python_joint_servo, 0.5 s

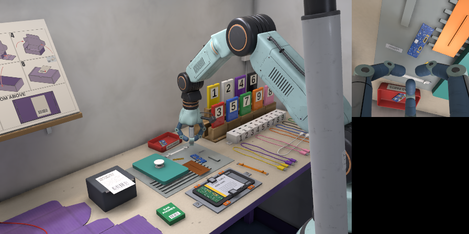R joints 10 38 82 1 48 -88, 564 -101 862, 5 -2 -100, 21 98 -1, 20, tips 0 -18 133, 16 9 133, -16 9 133. Torso joints 230. Base. Camera -254 700 1426, 69 -62 -37, -68 -73 -5
arm.servo_j([0.167, 0.656, 1.425, 0.025, 0.838, -1.543])
arm.gripper.move(0.020)
arm.move_thumb(0.000, -0.018, 0.133)
arm.move_index(0.016, 0.009, 0.133)
arm.move_middle(-0.016, 0.009, 0.133)
torso.move(0.230)
base.move(0.000, 0.000, 0.000)

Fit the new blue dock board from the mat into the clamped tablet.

arm.servo_j([0.186, 0.653, 1.567, 0.046, 0.756, -1.645])
arm.move_index(0.015, 0.009, 0.133)
